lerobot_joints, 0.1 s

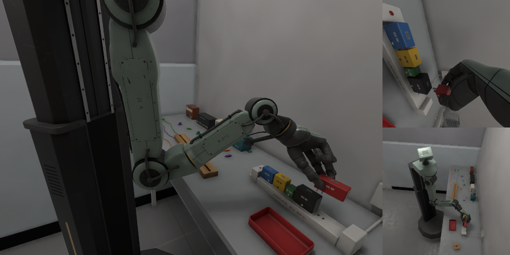R joints -23 -4 131 -11 -73 -48, 555 129 984, 56 -42 -71, 60 80 0, 24, tips 20 34 148, 31 78 150, 8 78 150, -13 51 67. Torso joints 681. Base. Camera 332 -386 1287, -29 89 -36, 95 32 3
{"j1.pos": -23.0, "j2.pos": -3.6, "j3.pos": 130.6, "j4.pos": -11.2, "j5.pos": -72.7, "j6.pos": -47.9, "grip.pos": 21, "thumb_x.pos": 19.9, "thumb_y.pos": 34.4, "thumb_z.pos": 148.2, "index_x.pos": 30.7, "index_y.pos": 77.6, "index_z.pos": 149.7, "middle_x.pos": 8.0, "middle_y.pos": 77.6, "middle_z.pos": 149.7, "ring_x.pos": -13.3, "ring_y.pos": 50.6, "ring_z.pos": 67.4, "t1.pos": 680.6, "forward.pos": 0.0, "left.pos": 0.0, "turn_left.pos": 0.0}

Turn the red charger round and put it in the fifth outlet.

{"j1.pos": -22.8, "j2.pos": -2.6, "j3.pos": 127.7, "j4.pos": -15.8, "j5.pos": -71.9, "j6.pos": -43.1, "grip.pos": 8, "thumb_x.pos": 22.5, "thumb_y.pos": 60.5, "thumb_z.pos": 139.7, "index_x.pos": 29.5, "index_y.pos": 65.0, "index_z.pos": 146.4, "middle_x.pos": 7.4, "middle_y.pos": 65.2, "middle_z.pos": 145.0, "ring_x.pos": -13.2, "ring_y.pos": 49.9, "ring_z.pos": 68.0, "t1.pos": 680.6, "forward.pos": 0.0, "left.pos": 0.0, "turn_left.pos": 0.0}
